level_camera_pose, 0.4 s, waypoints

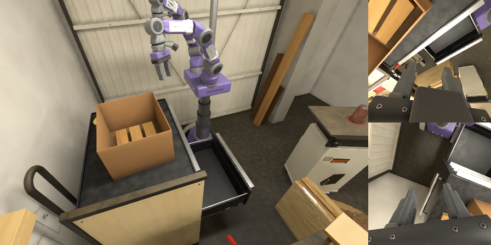R -169 320 1177, -5 100 7, 76 8 -65, 50. L -112 394 812, 13 98 -16, 54 6 84, 50. Camera 1795, -2 66 75, 100 3 0
R458580544495600507576508435050 L472599453513598484554506584050

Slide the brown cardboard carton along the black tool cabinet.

R457584539492599509591511460050 L460612443513595473586502550050
